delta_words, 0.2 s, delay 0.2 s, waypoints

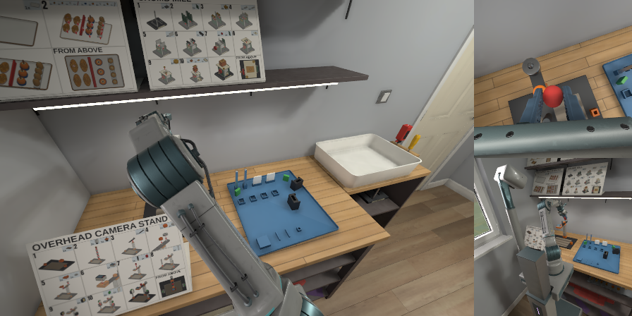R -271 455 656, -1 86 50, 100 0 3, 29. Base. Camera 775, 0 59 81, 100 0 0

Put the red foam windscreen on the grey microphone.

R left 15 down 2 near 42 tipaway 0 close 1 B500500500
